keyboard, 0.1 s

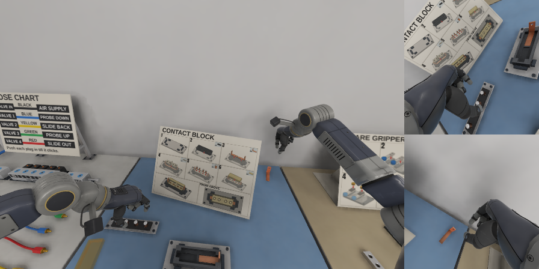R 337 396 539, -2 100 2, 11 -1 99, 10, tips 15 29 124, 15 65 125, 6 43 74, -10 40 66, -21 39 59. L -211 471 279, 0 100 0, -69 0 -73, 35, tips 14 -12 124, 15 -81 125, 6 -43 74, -10 -40 66, -21 -39 59. Base. Camera 574, 0 52 86, 100 0 0

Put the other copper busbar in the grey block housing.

R> d1 f26 w8 e4 x1
